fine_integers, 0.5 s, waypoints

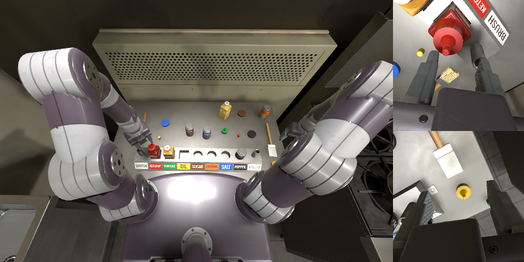R 332 -449 1037, 7 -8 -99, -32 -95 5, 70. L 317 246 1030, 0 -1 -100, -60 80 -1, 49. Base. Head 0 60. Camera 8 -2 1690, 50 0 -87, 0 -100 0
33165,-44901,103674,30357,-4976,1263,7000,31675,24564,103012,9880,-29764,120,4935,0,0,0,11,10499

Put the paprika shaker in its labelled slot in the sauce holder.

47648,-43684,100946,29983,-6007,2955,7000,29889,32392,105671,21362,-22953,13,4935,-2,2,1,17,10496
